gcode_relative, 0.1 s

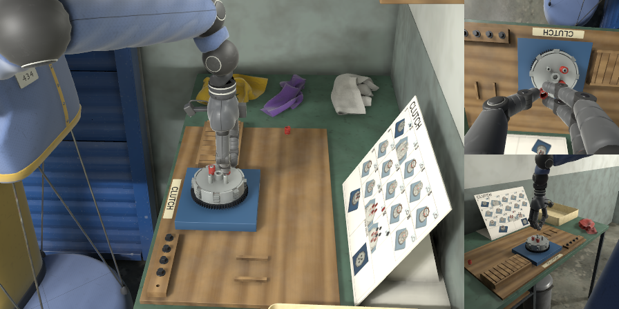R 684 -126 953, 1 -1 -100, -19 98 -1, 3, tips 0 -14 175, 15 10 177, -15 12 178. Base. Camera 1049 -1318 1805, -23 80 -56, 96 26 -3

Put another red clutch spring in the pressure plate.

G91 G1 X-0.5 Y0.3 Z-3.5 A0.0 B0.0 C0.0 S0.0
M100 (index) 0.0 1.1 0.7
